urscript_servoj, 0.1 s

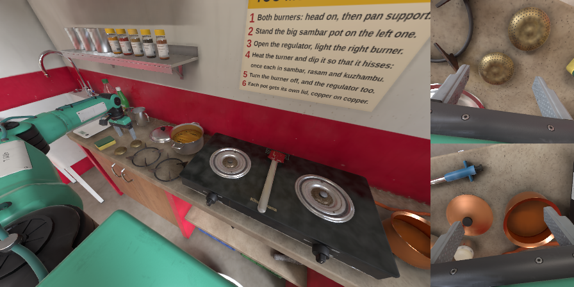R joints 132 85 -122 109 96 -98 23, 462 -521 997, 0 0 -100, 0 100 0, 110. L joints 88 82 -96 62 93 -83 -11, 488 789 869, 1 0 -100, -15 99 0, 87. Torso joints 564. Base. Head 27 40. Camera 129 39 1365, 68 35 -64, 45 -89 0
servoj([2.3103, 1.4838, -2.1379, 1.8960, 1.6824, -1.7123, 0.4021]) # right
rq_move(0) # right
servoj([1.5401, 1.4302, -1.6687, 1.0824, 1.6310, -1.4481, -0.1962]) # left
rq_move(53) # left
set_torso([0.564])
set_base([0.000, 0.000, 0.0000])
set_head([0.4698, 0.6985])

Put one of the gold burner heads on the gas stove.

servoj([2.3107, 1.4848, -2.1376, 1.8969, 1.6821, -1.7130, 0.4022]) # right
servoj([1.4634, 1.3629, -1.6808, 1.0104, 1.6698, -1.3683, -0.2062]) # left
set_base([0.000, 0.000, 0.0002])
set_head([0.4669, 0.6976])
